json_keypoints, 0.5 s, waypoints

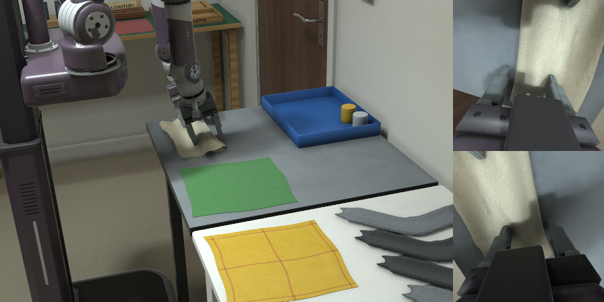R 351 -53 26, 24 17 -96, 97 0 24, 66. L 346 74 26, 25 -16 -96, -97 -1 -25, 66. Base. Camera 21 -1671 766, 21 88 -43, 97 -25 -5
{"right": {"points": [321.9, -73.4, 140.6, 309.1, -53.4, 15.4, 392.3, -53.2, 36.3]}, "left": {"points": [316.8, 94.0, 140.6, 304.5, 74.1, 15.2, 388.0, 74.7, 36.6]}, "base": [0.0, 0.0, 0.000]}

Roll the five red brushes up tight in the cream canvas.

{"right": {"points": [349.4, -73.3, 136.9, 311.1, -54.6, 16.2, 399.9, -54.2, 20.9]}, "left": {"points": [343.8, 92.7, 136.2, 306.3, 74.4, 15.2, 395.3, 74.9, 20.4]}}
